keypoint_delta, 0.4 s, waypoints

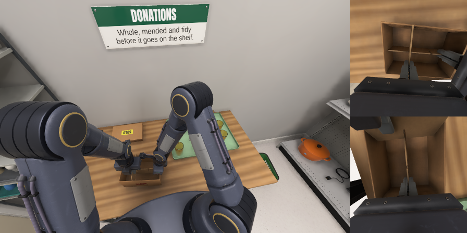R -111 741 273, -26 97 -1, -5 0 100, 2. L -218 688 243, 0 100 -1, 100 0 4, 2. Base. Head -15 47. Camera 800, 0 74 68, 100 0 0

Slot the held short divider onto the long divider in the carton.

R500500500500500505500500496 L500517500496499499505499499 B500500500
